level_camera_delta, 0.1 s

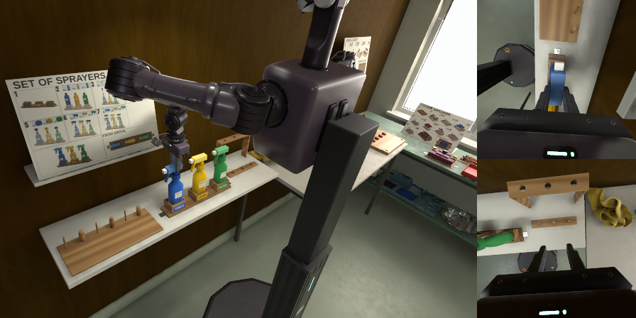R 190 640 1269, -13 98 13, 72 0 70, 40. L -162 663 946, 1 100 3, -70 -1 71, 24. Base. Camera 1691, 7 53 84, 99 -13 0

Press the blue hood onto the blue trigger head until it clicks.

R500499500500500500500 L500495499500500500477 B500500500
